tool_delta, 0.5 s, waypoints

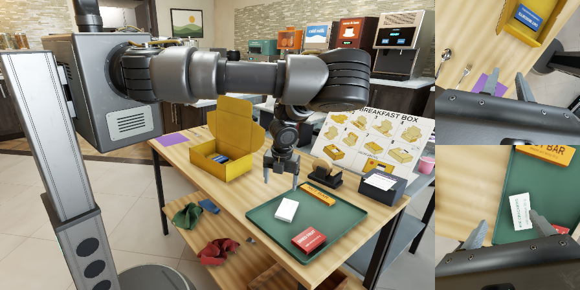R 212 465 708, 8 98 16, 88 0 -48, 86. L -156 306 1232, 17 97 -17, -54 -5 -84, 34. Base. Camera 1349, -1 41 91, 100 2 0

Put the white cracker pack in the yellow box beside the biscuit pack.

R474537500500500499500 L500500501 B500500500
